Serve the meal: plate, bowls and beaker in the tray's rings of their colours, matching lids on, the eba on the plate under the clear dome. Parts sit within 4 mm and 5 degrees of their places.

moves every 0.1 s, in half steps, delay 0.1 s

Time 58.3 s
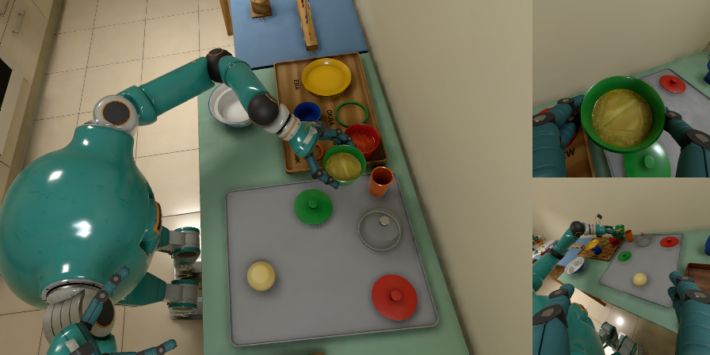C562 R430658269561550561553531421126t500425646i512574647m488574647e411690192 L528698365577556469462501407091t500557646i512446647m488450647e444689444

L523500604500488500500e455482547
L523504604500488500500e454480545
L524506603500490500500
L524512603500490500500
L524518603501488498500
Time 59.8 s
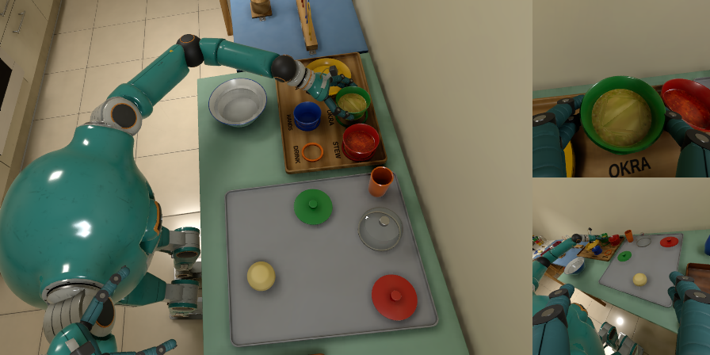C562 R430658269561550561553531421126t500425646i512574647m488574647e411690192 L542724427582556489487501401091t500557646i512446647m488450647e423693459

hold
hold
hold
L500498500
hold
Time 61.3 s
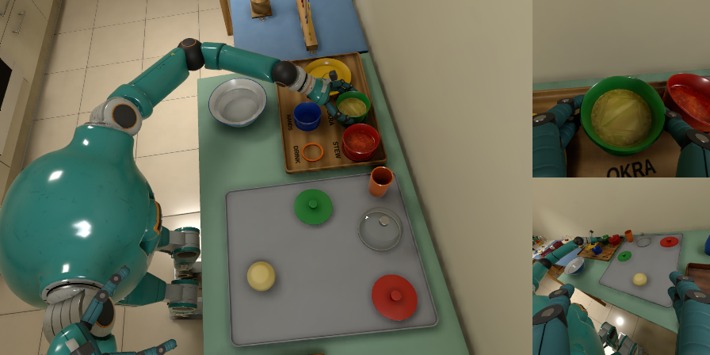C562 R430658269561550561553531421126t500425646i512574647m488574647e411690192 L542729427583554488487498401091t500557646i512446647m488450647e423696459

L500504500
hold
L500498500
hold
hold
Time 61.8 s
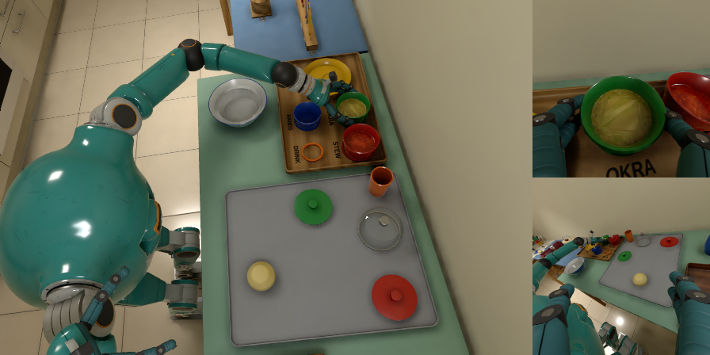C562 R430658269561550561553531421126t500425646i512574647m488574647e411690192 L542729427583554488487498401091t500557646i512446647m488450647e423696458

hold
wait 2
L497498501500496500500t500489501i500510500m500507500
L498500499500494500500t500496500i500504500m500503500
L501500498500494500500t500501500i500499500m500499500
L501498498500494500500t500502500i500498500m500498500
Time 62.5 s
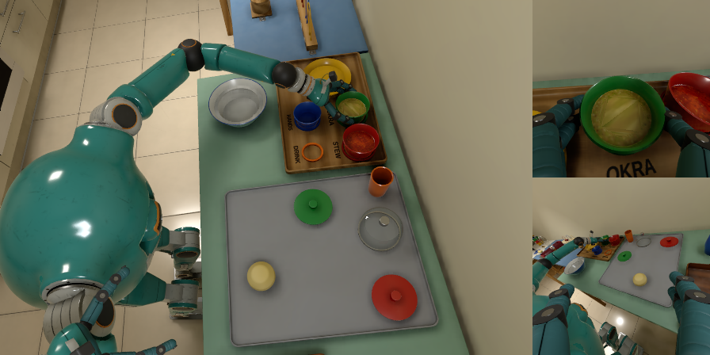C562 R430658269561550561553531421126t500425646i512574647m488574647e411690192 L542729427583554490489498401092t500557646i512446646m488450647e423696458

L500498496500494500500t500503500i500497500m500497500
L498500495500494500500t500503500i500496500m500496500
Lt500505500i500494500m500490500
Lt500503500i500496500m500492500
Lt500501500
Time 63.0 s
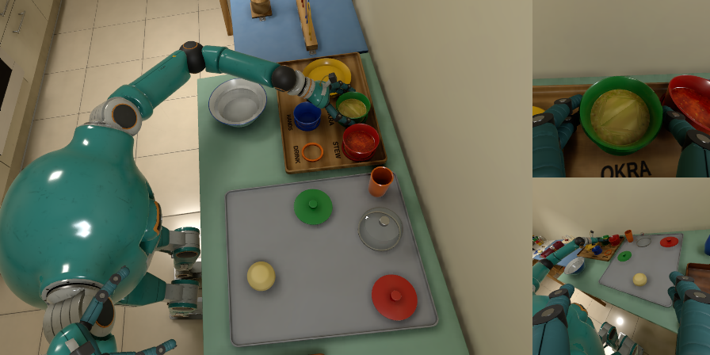C562 R430658269561550561553531421126t500425646i512574647m488574647e411690192 L542729427584554494494498400103t500562646i512441647m488444647e424698458

hold
L500498500t500499500
L493492502
L482480502
L471468502
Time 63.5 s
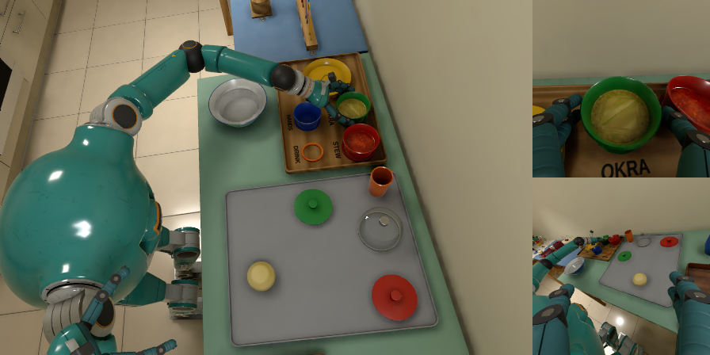C562 R430658269561550561553531421126t500425646i512574647m488574647e411690192 L540727427584554494494498400107t500563646i512439647m488439647e422696459

L464454500t500496500i500504500m500503500
L462444486500504500500t500488500i500512500m500510500
L468438471500506500500i500512500m500510500
L481438448502508501500t500492500i500505500m500509500
L493440431502510501500t500496500i500503500m500503500
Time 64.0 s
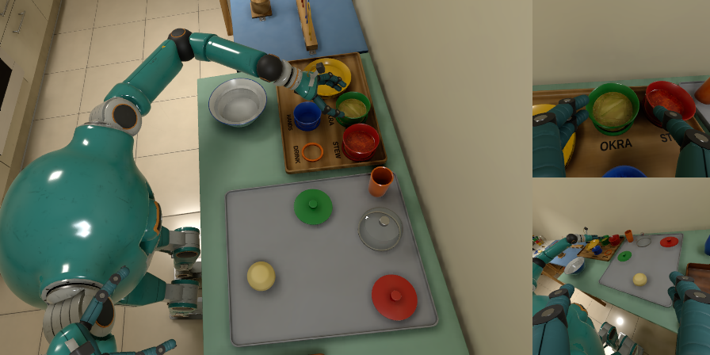C562 R430658269561550561553531421126t500425646i512574647m488574647e411690192 L533714423584554492491498400086t500552646i512449647m488448647e418689462

L499448416501512503500t500502500i500501500m500499499
L501458409501512503500i500506500m500503500
L502472403502510501500t500501500i500501500m500502500
L502484401500510500500t500496500i500503500m500503500
L501494398500512500500t500490500i500506500m500506500
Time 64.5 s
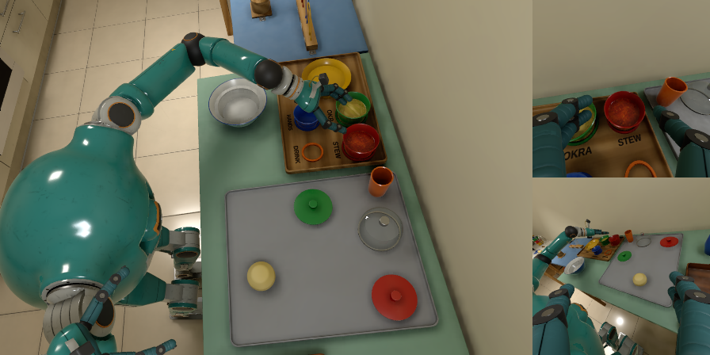C562 R430658269561550561553531421126t500425646i512574647m488574647e411690192 L533703396581556484481499402082t500552646i512453647m488451647e432690454

L500500400502512501500t500497500i500501500m500501500
L501506404501510503500t500501500i500497500m500499500
L503508411501510503500
L504508425500508500500
L507508441500506500500
